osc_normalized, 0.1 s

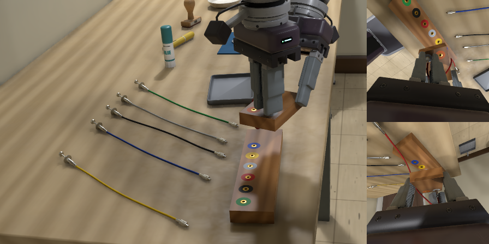R 447 -160 102, 11 61 -79, -99 17 -1, 59. L 446 -89 121, 1 0 -100, 80 -60 1, 14. Camera 189 667 489, 42 -79 -44, -90 -42 -10

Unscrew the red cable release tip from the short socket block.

[0.000, 0.000, 0.000, 0.000, 0.000, 0.000, 0.02, 0.002, 0.004, 0.000, 0.001, -0.004, 0.073, 1.00]
